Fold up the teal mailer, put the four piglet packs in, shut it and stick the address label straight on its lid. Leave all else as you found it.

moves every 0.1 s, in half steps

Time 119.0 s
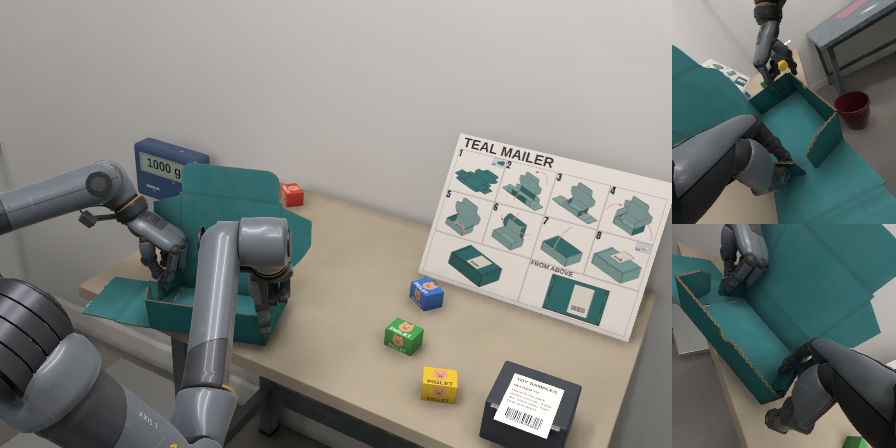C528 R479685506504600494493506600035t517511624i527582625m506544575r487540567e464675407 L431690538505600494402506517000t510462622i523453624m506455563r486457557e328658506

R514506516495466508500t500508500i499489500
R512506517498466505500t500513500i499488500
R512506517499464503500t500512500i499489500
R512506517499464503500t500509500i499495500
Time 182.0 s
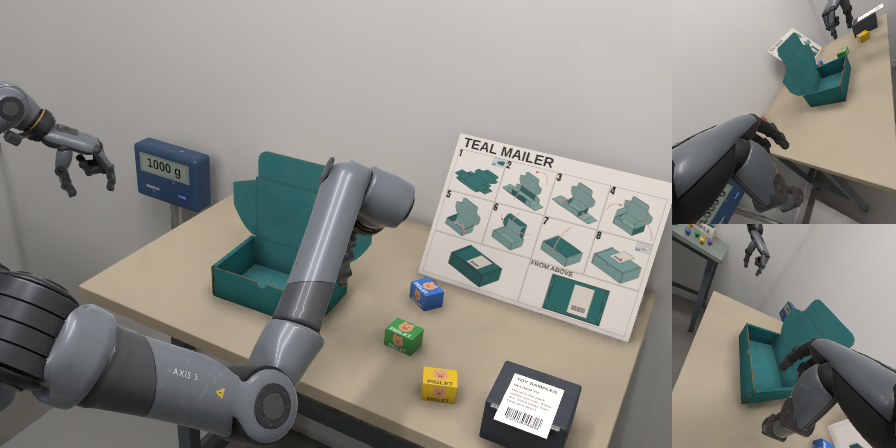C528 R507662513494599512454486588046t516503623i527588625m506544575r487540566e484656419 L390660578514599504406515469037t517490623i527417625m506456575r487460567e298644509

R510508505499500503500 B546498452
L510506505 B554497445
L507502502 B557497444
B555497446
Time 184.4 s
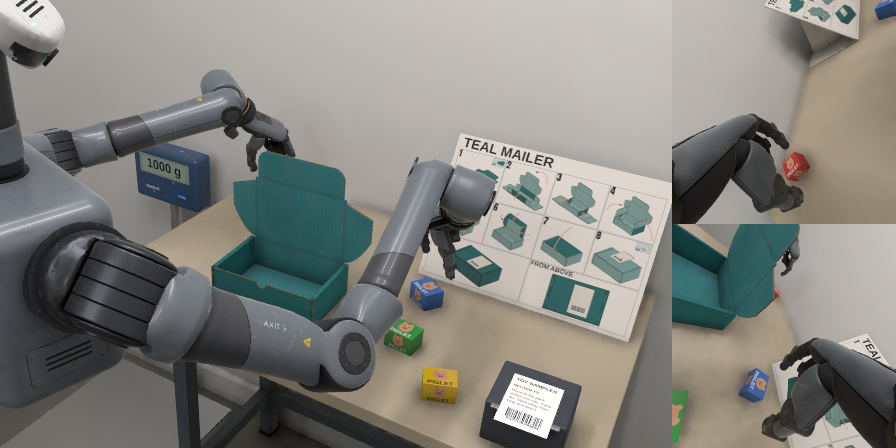C528 R554669536520597513469494595047t516503623i527589625m506544575r487540566e507650436 L473666627496596529406506467037t517490623i527417625m506456575r487460567e376640560

R497542580501494478500 L546524586527472511500
R499530549502496487500 L545534584527474511500
L542536574525476510500
L526520544517486505500
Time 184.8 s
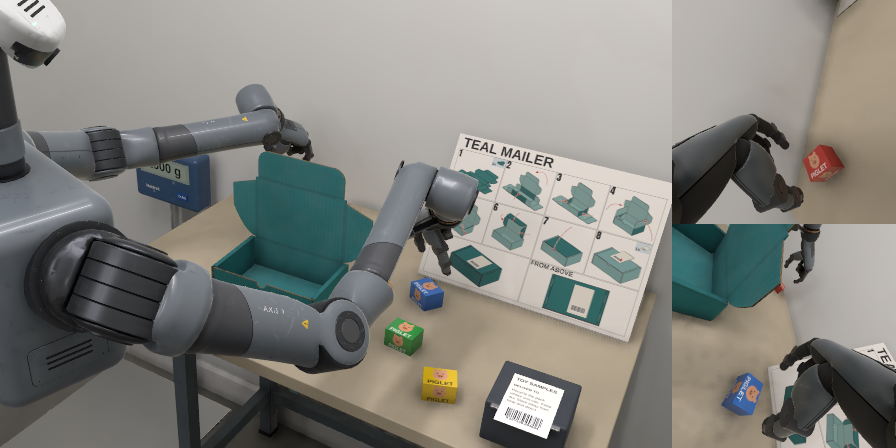C528 R554674545527595514466496594047t517503623i527589625m506544575r487540566e505648444 L482673644482589541413505451037t517490623i527417625m506456575r487460567e398636557

L509504512507496502500
hold
hold
hold
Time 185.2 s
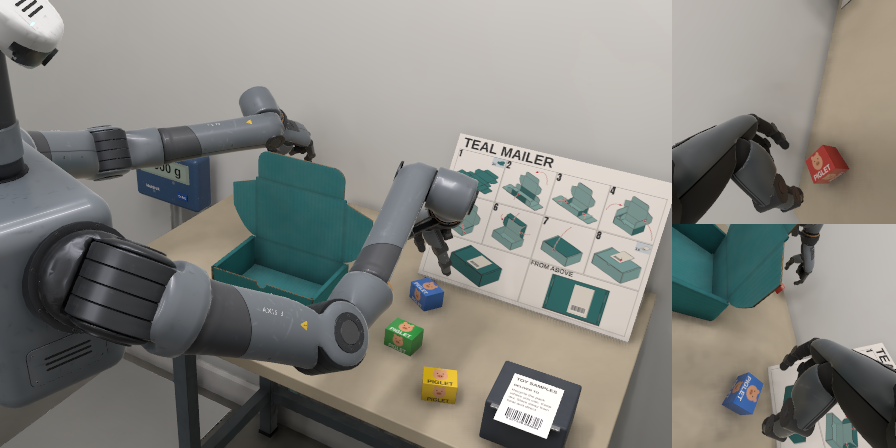C528 R554674544527595514466496594047t517503623i527589625m506544575r487540566e505649443 L482673645481588543413505451037t517490623i527417625m506456575r487460567e401636556

hold
R502502499 L502498499
R502500499
R501500502 L500500500
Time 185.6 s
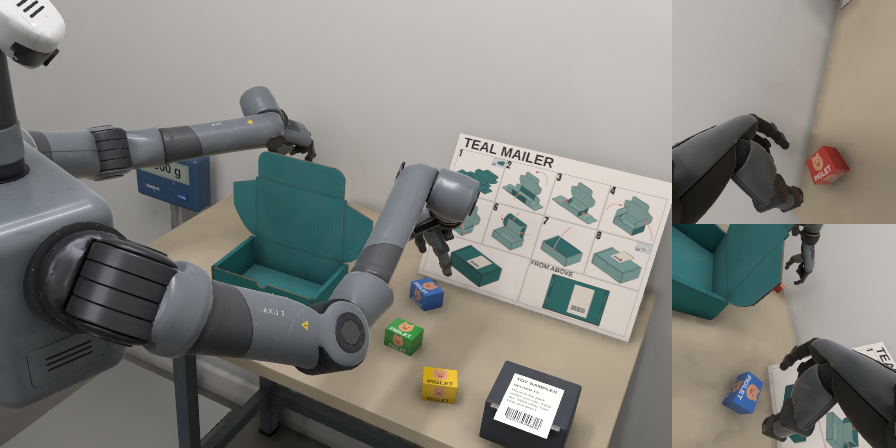C528 R554674544527595514466496594047t517503623i527589625m506544575r487540566e505649443 L482673645481588543413505451037t517490623i527417625m506456575r487460567e401636556

hold
hold
hold
R493524498499498498500 L505526496500502500500
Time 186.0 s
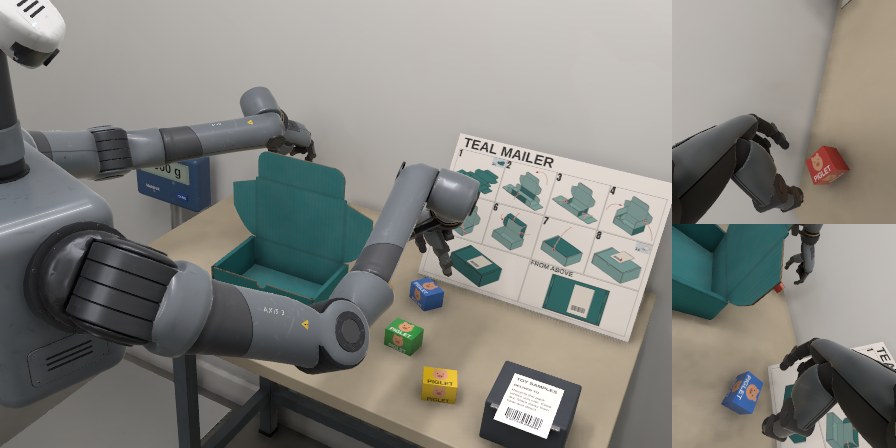C528 R554674545527595514466496594047t517503623i527589625m506544575r487540566e505648444 L482673645481588543413505451037t517490623i527417625m506456575r487460567e401636556

R489550500499496498500t500502500i500498500 L509552495500506500500t500498500i500503500
R492560501t501503500i500495500 L507560495500506500500t501495500i500504500m500500499r500500499
R494554500500498500500t500502500i500498500 L506554498t500498500i500502500m500501500r500499500
R496548499 L504548499502502499500r500500501
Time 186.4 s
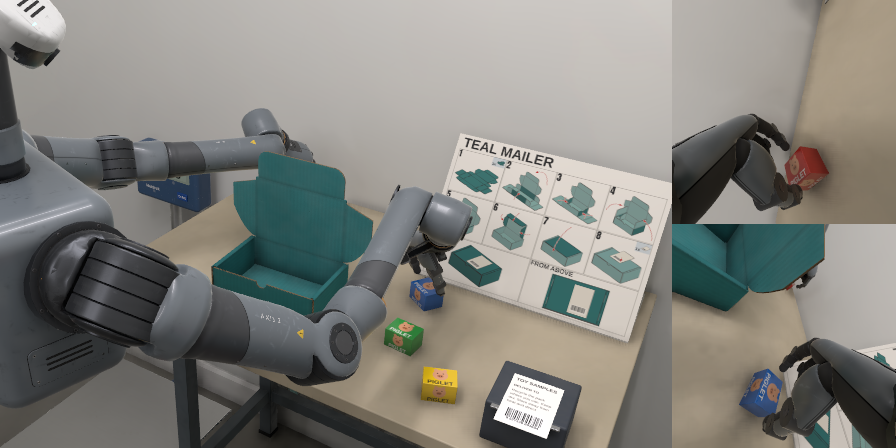C528 R552687545528595514464496593043t517506623i527586625m506544575r487540566e503652443 L484686644483588544411505454032t517487623i527420625m506456575r487459566e404639554

R497540499 L500540500r500500501
R500524500 L499524498
R500508500 L499508498m500499500
hold
